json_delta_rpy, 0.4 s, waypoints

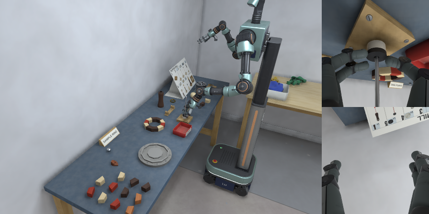R 531 -277 455, 71 4 -70, 11 98 17, 126, tips 0 -75 146, 12 74 147, -12 74 147. L 386 447 48, 41 29 -86, -53 85 3, 27, tips 0 25 130, 12 -20 131, -12 -18 130. Base. Camera -167 1926 1028, 40 -77 -50, -88 -47 2

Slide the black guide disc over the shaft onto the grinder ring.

{"right": {"position": {"x": -0.1, "y": 0.0, "z": 0.1}, "rotation": {"roll": -0.1, "pitch": 0.0, "yaw": 0.0}, "thumb": {"thumb_x": 0.0, "thumb_y": 0.1, "thumb_z": 0.0}}, "left": {"position": {"x": 0.1, "y": 0.1, "z": 0.9}, "grip": 0.27, "thumb": {"thumb_x": 0.0, "thumb_y": 4.4, "thumb_z": -0.3}, "index": {"index_x": 0.0, "index_y": -3.9, "index_z": 0.0}, "middle": {"middle_x": 0.0, "middle_y": -4.2, "middle_z": 0.9}}, "base": {"forward": 0.0, "left": 0.2, "turn_left": 0.0}}
